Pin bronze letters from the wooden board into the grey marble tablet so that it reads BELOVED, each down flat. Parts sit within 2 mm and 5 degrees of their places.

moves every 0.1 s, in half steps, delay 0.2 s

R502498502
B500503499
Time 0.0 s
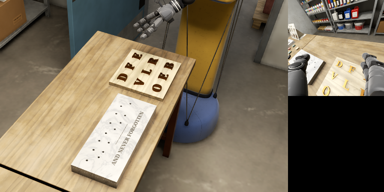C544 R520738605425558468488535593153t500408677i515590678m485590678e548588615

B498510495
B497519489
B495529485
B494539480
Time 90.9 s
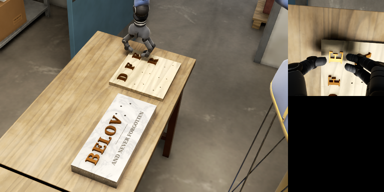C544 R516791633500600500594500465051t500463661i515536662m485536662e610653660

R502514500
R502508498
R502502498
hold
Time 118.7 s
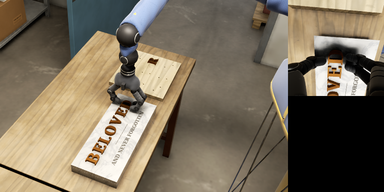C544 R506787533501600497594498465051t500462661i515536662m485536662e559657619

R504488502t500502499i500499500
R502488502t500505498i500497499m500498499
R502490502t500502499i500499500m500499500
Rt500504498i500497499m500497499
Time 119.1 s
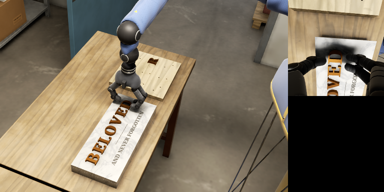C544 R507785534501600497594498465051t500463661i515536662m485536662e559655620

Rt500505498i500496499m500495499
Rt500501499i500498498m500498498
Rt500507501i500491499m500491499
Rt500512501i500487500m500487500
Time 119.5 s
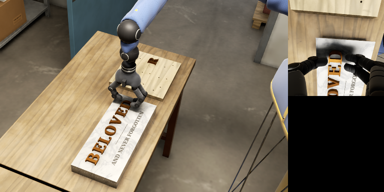C544 R507784534501600497594498465043t500468658i515532661m485533661e560655621

Ri500488500m500488500
Rt500499499i500500499m500499499
Rt500500498i500499498m500498498
Rt500499500i500497500m500497500
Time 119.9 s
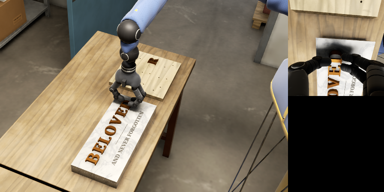C544 R507784534501600497594498465021t500478659i515521660m485521661e560655621

Rt500503501i500496501
Rt500500501i500501501m500500501
Rt500504499i500498499m500498499
R502498498t500503500i500499500m500499500
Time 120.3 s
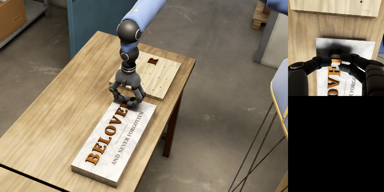C544 R507784534501600497594498465019t500478658i515519660m485519660e560655621

R502502498t500502499i500497499m500497499
R502504498t500503498i500496498m500496498
R502506498t500500501i500500501m500501500
R502504498t500500501i500501501m500502501
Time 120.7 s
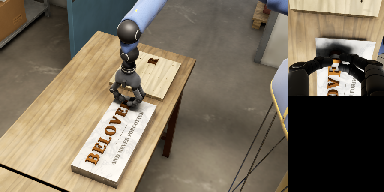C544 R507785534501600497594498465014t500481658i515518659m485517660e560655621

R504504498
R504502500
R502504500
R502504498
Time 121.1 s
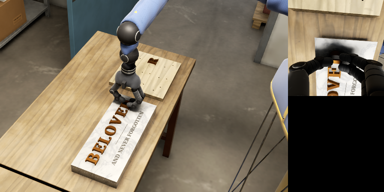C544 R507786534501600497594498465014t500481659i515518660m485518660e559656620

R502502498
R502502498
hold
hold
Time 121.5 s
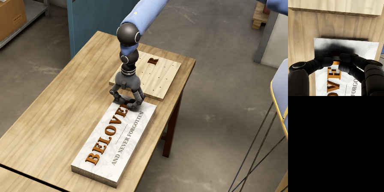C544 R507788534501600497594498465014t500481659i515518660m485518660e559657620

hold
R502496498
R502492498
R502490498
R502492498
R502492498
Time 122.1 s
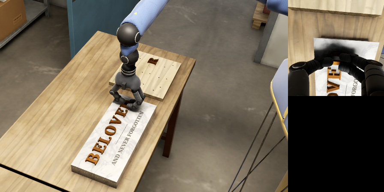C544 R507788534501600497594498465014t500481659i515518660m485518660e559657620

R502492498
R502492498
R502494500
R502492500
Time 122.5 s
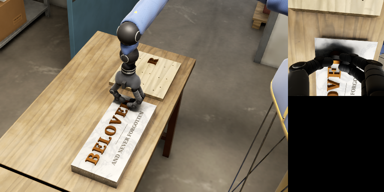C544 R507786534501600497594498465014t500481659i515518660m485518660e560656620

hold
R502494498
hold
hold
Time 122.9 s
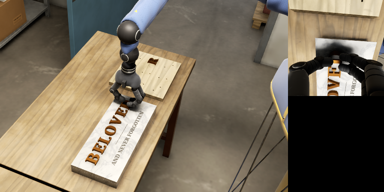C544 R507785534501600497594498465014t500481659i515518660m485518660e560656621

hold
R502500498
R502504498
R502508498
R502508498
R502506498
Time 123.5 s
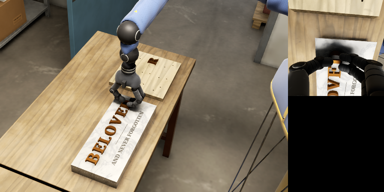C544 R507786534501600497594498465014t500481659i515518660m485518660e560656621

R502504498
R502504498
R502504498
R504504498
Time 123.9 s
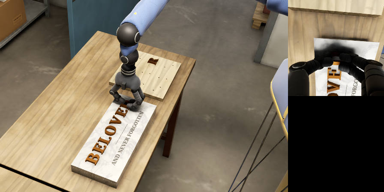C544 R507788534501600497594498465014t500481658i515518660m485518660e559658620

R504506498t500499501
R504508498
R502498498
hold
hold
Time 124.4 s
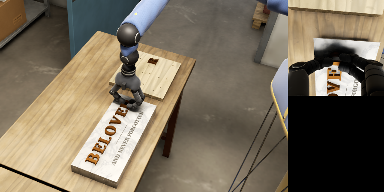C544 R507788534501600497594498465014t500481658i515517659m485517660e559658620

hold
Rt500499502i500500501
hold
R504496500t500498502
R504488500
R502476500t500493501i500505500m500505500
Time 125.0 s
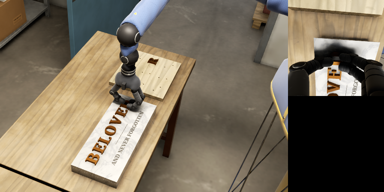C544 R507788534501600497594498465014t500481659i515517660m485518660e559658620

R502456500500500504500t500487500i500513500m500513500
R506438502499500508500t500483502i500521507m500521507
R515420513499500512500t500483511i500524517m500524517
R524410526501500518500t500481516i500517514e546454548
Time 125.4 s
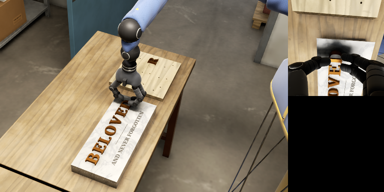C544 R507782535499600497594500465032t500471660i515525661m485525660e561655622

R535414539504500522500m500508508
R540422551504500524500i500505503m500505503
R547434562504500524500
R551446566506500526500
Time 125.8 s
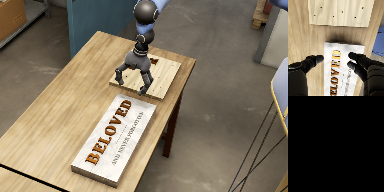C544 R512764542484599498593514465074t500450676i515546676m485546677e571646633

R549462562508500525500t500499500
R544474555508500521500t500499500
R536480545508500519500e570502543
R527486534507502515500e555506532
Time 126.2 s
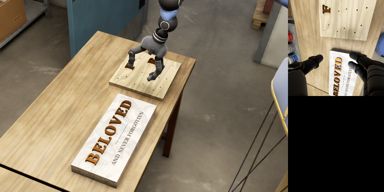C544 R521753557466594502588533466079t500449677i515550678m485550678e590644648

R520492522505502512500e536510521
R513494513505500508500
hold
hold
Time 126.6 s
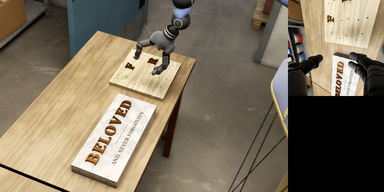C544 R526751564456590506584544467079t500449677i515550678m485550678e601644655

hold
hold
hold
R504496498
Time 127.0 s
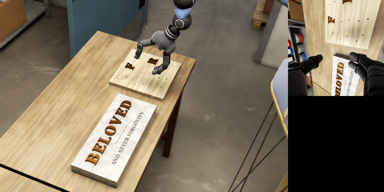C544 R526751565455589507584544468079t500449677i515550678m485550678e602644656

hold
hold
hold
hold
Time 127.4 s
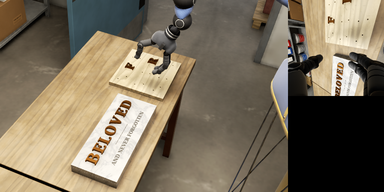C544 R527751565455589507584544468079t500449677i515550678m485550678e602644656

done
